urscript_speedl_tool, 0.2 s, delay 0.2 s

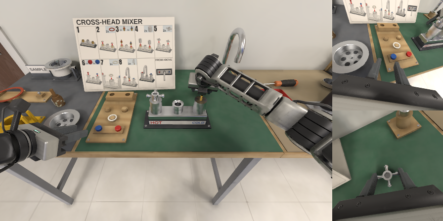R 156 373 517, 14 80 58, 97 0 -24, 57. L -267 345 268, 33 60 73, 91 0 -41, 36. Base. Head -1 44. Camera 399, 0 69 72, 100 0 0

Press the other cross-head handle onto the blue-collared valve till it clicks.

speedl(in_tool([-0.035, -0.009, -0.218, 0.16, 0.01, -0.20]), a=5) # right
rq_move(145) # right
speedl(in_tool([0.000, 0.000, 0.000, 0.00, 0.00, 0.00]), a=5) # left
rq_move(172) # left
set_base([0.000, 0.000, 0.00])
set_head([0.00, 0.00])
